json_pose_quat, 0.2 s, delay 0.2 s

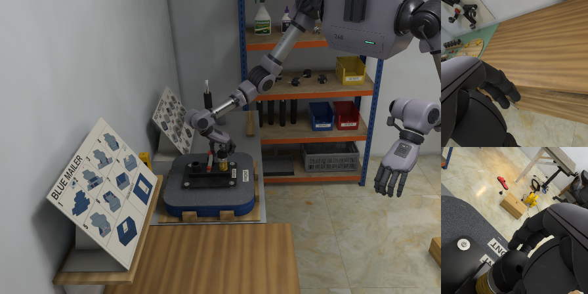R 387 -417 206, 1 1 -100, -84 54 0, 54, tips 15 12 124, 24 81 125, 5 81 125, -11 40 66, -27 38 59. L 389 330 417, 0 0 -100, -100 0 0, 60, tips 15 -9 125, 24 -85 126, 5 -85 125, -14 -85 122, -36 -85 110. Base. Camera 1329 711 1143, -54 -66 -52, -74 67 -7
{"right": {"position": [0.387, -0.417, 0.206], "rotation": [0.004, -0.481, 0.877, 0.002], "gripper": 0.054, "thumb": [0.015, 0.012, 0.124], "index": [0.024, 0.081, 0.125], "middle": [0.005, 0.081, 0.125], "ring": [-0.011, 0.040, 0.066], "little": [-0.027, 0.038, 0.059]}, "left": {"position": [0.389, 0.330, 0.417], "rotation": [0.001, 0.706, -0.708, 0.001], "gripper": 0.060, "thumb": [0.015, -0.009, 0.125], "index": [0.024, -0.085, 0.126], "middle": [0.005, -0.085, 0.125], "ring": [-0.014, -0.085, 0.122], "little": [-0.036, -0.085, 0.110]}, "base": [0.000, 0.000, 0.000]}

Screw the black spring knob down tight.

{"right": {"rotation": [0.001, -0.499, 0.867, 0.000], "gripper": 0.052, "thumb": [0.015, 0.014, 0.124], "index": [0.024, 0.079, 0.125], "middle": [0.005, 0.079, 0.125], "ring": [-0.012, 0.040, 0.065]}, "left": {"thumb": [0.015, -0.010, 0.124], "index": [0.024, -0.084, 0.126], "ring": [-0.014, -0.084, 0.122]}}
